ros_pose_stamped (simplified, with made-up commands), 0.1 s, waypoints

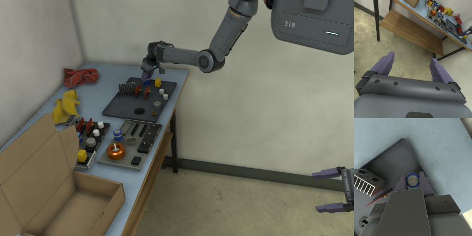R 46 -823 48, 0 -42 -91, -100 -1 0, 34. L 380 208 155, 29 -80 -52, -83 -48 29, 94. Base. Camera 1125 301 921, -61 -52 -60, -63 78 -4
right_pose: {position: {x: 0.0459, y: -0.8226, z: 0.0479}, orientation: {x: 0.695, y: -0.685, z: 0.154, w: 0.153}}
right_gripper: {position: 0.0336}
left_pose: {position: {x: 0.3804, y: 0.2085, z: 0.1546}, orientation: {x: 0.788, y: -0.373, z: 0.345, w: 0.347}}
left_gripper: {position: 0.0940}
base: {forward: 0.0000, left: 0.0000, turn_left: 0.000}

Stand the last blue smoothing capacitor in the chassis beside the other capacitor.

right_pose: {position: {x: 0.0467, y: -0.8220, z: 0.0609}, orientation: {x: 0.700, y: -0.681, z: 0.155, w: 0.149}}
right_gripper: {position: 0.0004}
left_pose: {position: {x: 0.3805, y: 0.2082, z: 0.1548}, orientation: {x: 0.788, y: -0.373, z: 0.345, w: 0.347}}
